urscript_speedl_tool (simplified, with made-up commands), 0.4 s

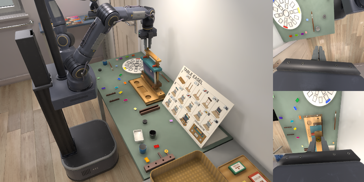R 53 608 1251, 0 100 0, 91 0 42, 18. L -332 584 1597, 1 100 0, -99 1 -16, 2. Base. Camera 911, -2 62 79, 100 4 0

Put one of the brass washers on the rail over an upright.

right: speedl(in_tool([0.000, 0.001, 0.025, 0.00, 0.00, 0.00]), a=5)
right: rq_move(227)
left: speedl(in_tool([0.000, 0.000, 0.000, 0.00, 0.00, 0.00]), a=5)
left: rq_move(241)
set_base([0.000, 0.000, 0.000])
